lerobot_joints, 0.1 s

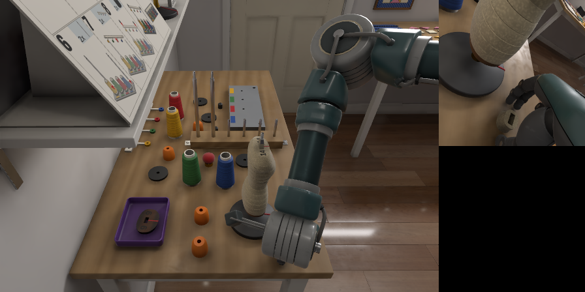R joints 83 37 -127 106 -106 91 1, 388 -221 15, -5 0 -100, -27 -96 1, 47, tips 15 16 124, 24 78 125, 6 78 125, -10 40 66, -21 39 60. Torso joints 735. Base. Camera 475 139 591, 13 -76 -63, -99 -16 -1
{"j1.pos": 83.1, "j2.pos": 36.5, "j3.pos": -127.2, "j4.pos": 105.9, "j5.pos": -105.7, "j6.pos": 90.5, "j7.pos": 1.4, "grip.pos": 49, "thumb_x.pos": 14.9, "thumb_y.pos": 15.7, "thumb_z.pos": 124.3, "index_x.pos": 23.9, "index_y.pos": 77.8, "index_z.pos": 125.2, "middle_x.pos": 6.1, "middle_y.pos": 78.0, "middle_z.pos": 125.4, "ring_x.pos": -10.0, "ring_y.pos": 40.1, "ring_z.pos": 66.4, "little_x.pos": -20.8, "little_y.pos": 38.7, "little_z.pos": 59.7, "t1.pos": 735.5, "forward.pos": 0.0, "left.pos": 0.0, "turn_left.pos": 0.0}

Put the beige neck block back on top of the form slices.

{"j1.pos": 83.0, "j2.pos": 36.5, "j3.pos": -127.2, "j4.pos": 105.8, "j5.pos": -105.7, "j6.pos": 90.5, "j7.pos": 1.4, "grip.pos": 27, "thumb_x.pos": 14.9, "thumb_y.pos": 27.5, "thumb_z.pos": 124.3, "index_x.pos": 23.9, "index_y.pos": 66.0, "index_z.pos": 125.2, "middle_x.pos": 6.1, "middle_y.pos": 66.1, "middle_z.pos": 125.4, "ring_x.pos": -10.1, "ring_y.pos": 39.4, "ring_z.pos": 65.9, "little_x.pos": -20.6, "little_y.pos": 38.9, "little_z.pos": 59.0, "t1.pos": 735.4, "forward.pos": -0.2, "left.pos": -0.1, "turn_left.pos": 0.0}
